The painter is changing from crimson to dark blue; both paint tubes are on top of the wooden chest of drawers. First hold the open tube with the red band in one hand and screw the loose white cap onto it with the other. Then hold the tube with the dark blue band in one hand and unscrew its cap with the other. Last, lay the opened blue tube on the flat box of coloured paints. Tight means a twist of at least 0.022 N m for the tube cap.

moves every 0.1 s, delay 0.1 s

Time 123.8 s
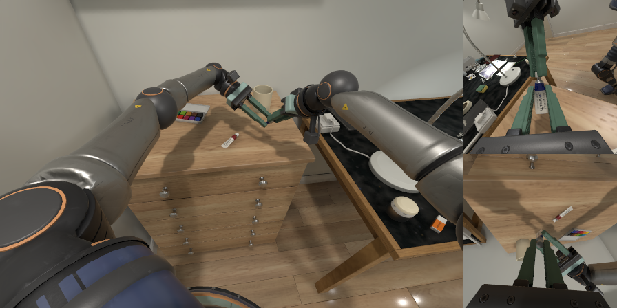C545 R535589372470573562405474485013e572549266 L534594377575543450435534432022e463560341

R503494495
R502494495
hold
R501499499
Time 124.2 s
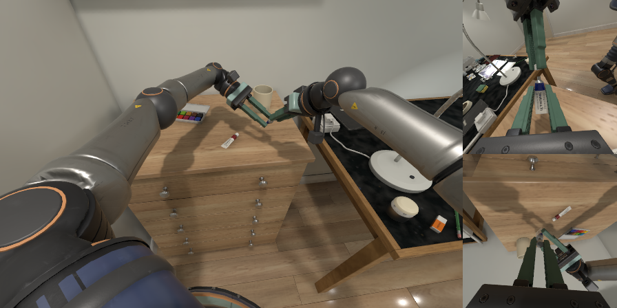C545 R537587370470572563405474485013e576547265 L534594377575543450435534432022e463560341

hold
hold
R500507499495510508500 L490499506499497504500
R500514499491521517500 L479498514498494508500
R500516499489527522500 L470497520496489514500
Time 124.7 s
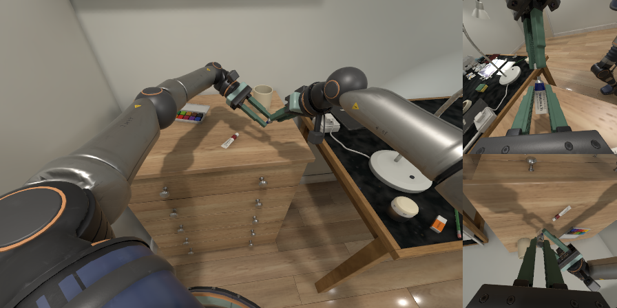C545 R537588370470573562405469491013e576547265 L532594378575545451435532431022e462559341

R501516499487531525500 L466498523494484519500
R500516499486532526500 L463498525493481521500
R499516500487532525500 L463498525494479521500
R501516500487533525500 L463498525494478520500
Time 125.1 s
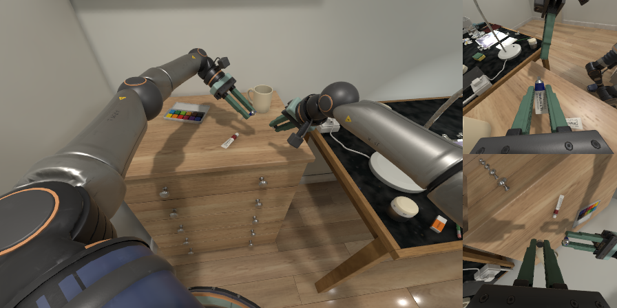C545 R537596369472574562434438543013e576551265 L516593389570562464450507414022e453552341

R501515499487533526500 L461499525495477519500
R501516499487533526500 L461502526495475518500
R500516499487533526500 L461504526496475517500
R500516499488534526500 L461508526497474516500e490490498
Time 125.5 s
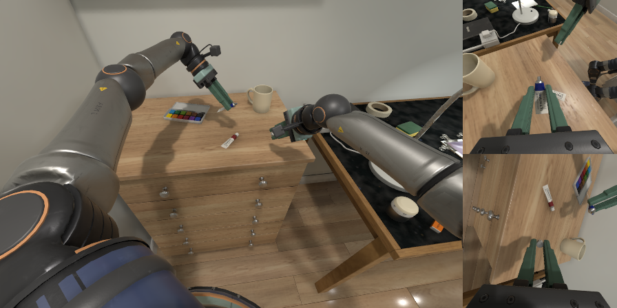C545 R537603369473575561490435575013e576554265 L499593400560578482484490402022e448547341

R500516500488534526500 L461510525498473515500e487492497
R500516499488534526500 L461513524499472513500e484493496
R500516499488533525500 L461515524500472512500e486497497
R501515500488533525500 L462515524501472511500e488500497
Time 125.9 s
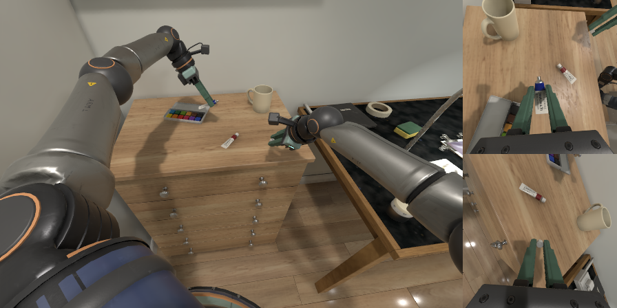C545 R537609369475575561545453576013e575556265 L484597409547588499522488403022e443544340

R500516500488533525500 L462515523502471510500e488500498
R500515499490530522500 L464514522503473508500e490500497
R500515499492526519500 L467512520503476506500
R501515500495515511500 L474510516503483504500
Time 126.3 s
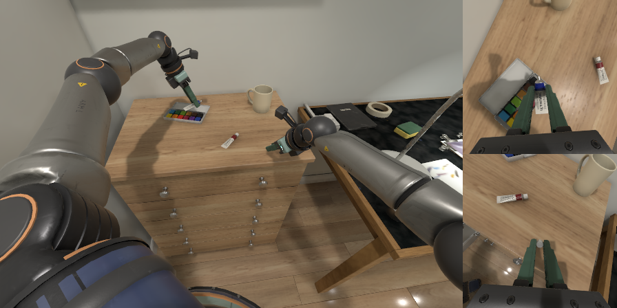C545 R537616368476576560587489548013e573560265 L467604420530594518561495421022e439544339

R500513501498505504500 L480508512502490502500
R499508500 L489505507501495501500
R500502500500500500513
L500500500
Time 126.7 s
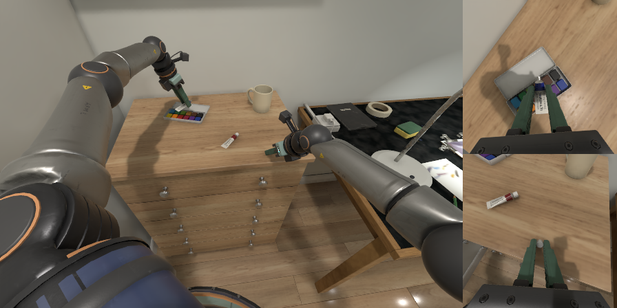C545 R537621369477576560593500536015e572563265 L458607425522594525575500434022e439546339

R502501500
hold
R501500500
R502491500
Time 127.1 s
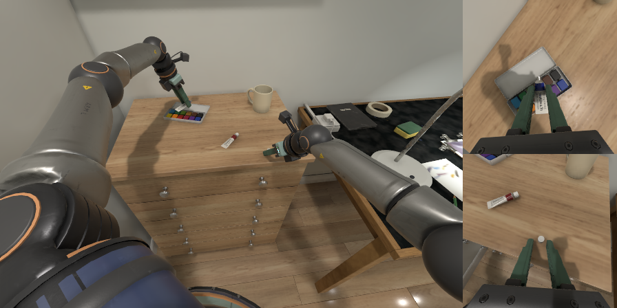C545 R537621369476576560593500536026e572563265 L458607425522594525575500433022e439546339

R502479499
R503470492e517477498
R506468486
R510470481
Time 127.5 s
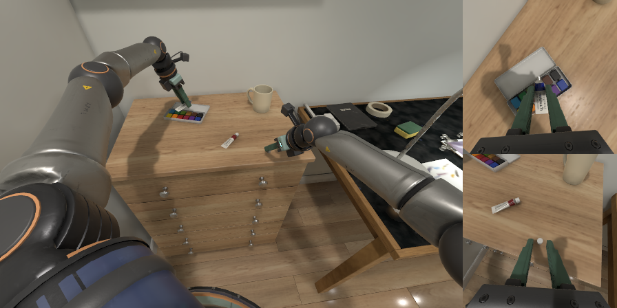C546 R538611366477577560593500536026e579554264 L458607425522594525575500433022e439546339

R511475478
R509481481
R507486485
R504493492
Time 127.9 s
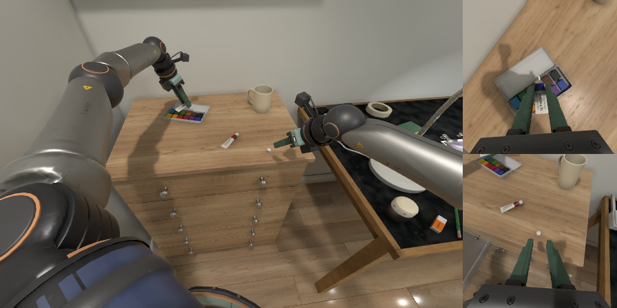C545 R542602359477576560593500536026e588548259 L458607425522594525575500433022e439546339

hold
R499500500
hold
L500501500
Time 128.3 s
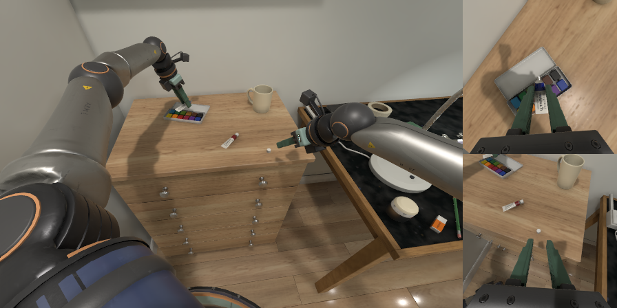C545 R543600357476577560593500536026e590547258 L458607425522594525575500433022e439546339

R500500500 L503509501
L506517502
L505519503
L504516502
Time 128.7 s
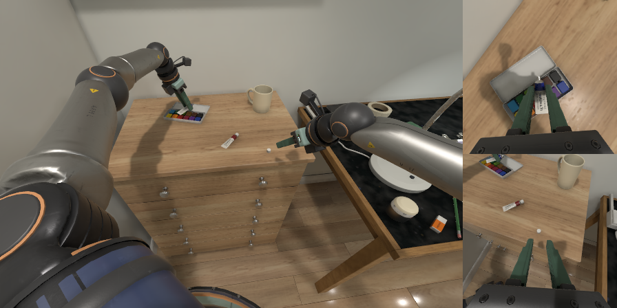C546 R543600357476577560593500536026e590547258 L460613426522594525575500433022e442549340

L502513501
L501511500
L500507500
L500503500500500500510
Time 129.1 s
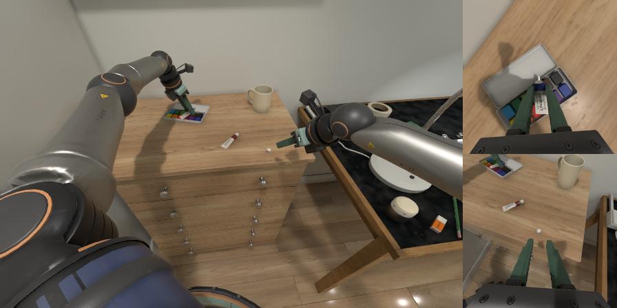C545 R543600357476577560593500536026e590547258 L461617426522594526575500433022e443552340

L500503500500500500508
hold
hold
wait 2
L499492498
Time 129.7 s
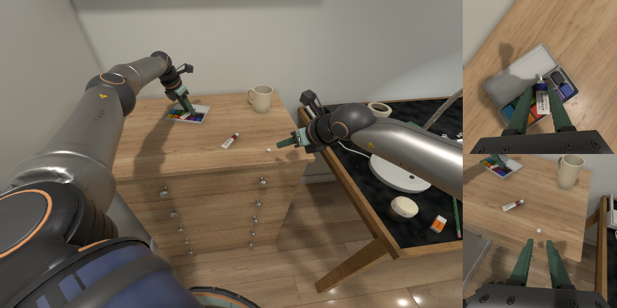C545 R543600357476577560593500536026e590547258 L461617426523594526575500433030e443552340

L497480495
L497470487
L498468478
L500473472
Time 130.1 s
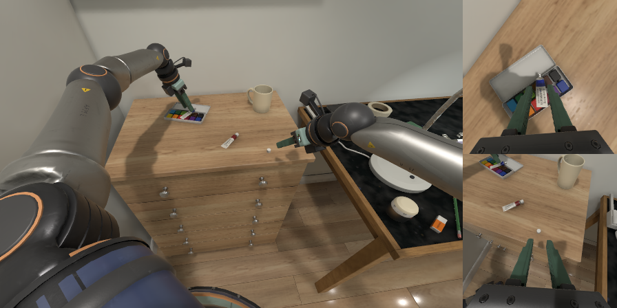C546 R543600357476577560593500536026e590547258 L460609423523594526575500433030e435546338

L502479471
L502484475
L502488480
L501493489
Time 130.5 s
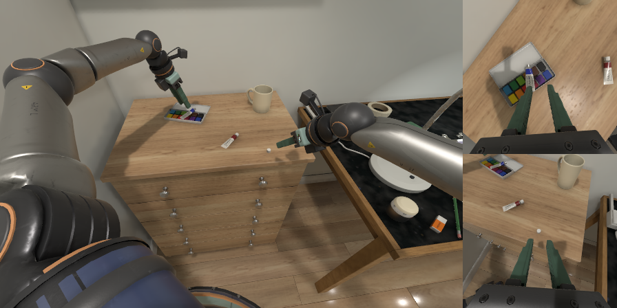C545 R543600357476577560593500536026e590547258 L460599410523594526575500434030e418542329

hold
hold
hold
hold
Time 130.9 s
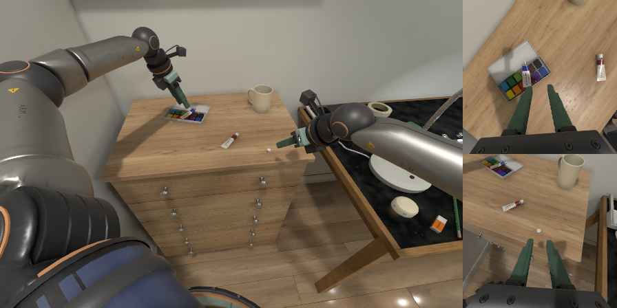C545 R543600357476577560593500536026e590547258 L460598409523594525575500433030e417542329

hold
hold
hold
hold
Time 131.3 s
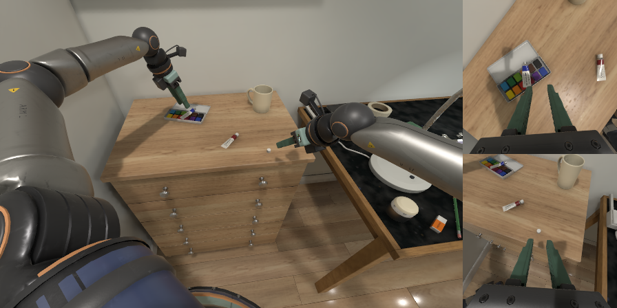C545 R543600357476577560593500536026e590547258 L461598409523594525574500433030e418542329

hold
hold
hold
hold
hold
hold
L500500499
hold
L500500500
done
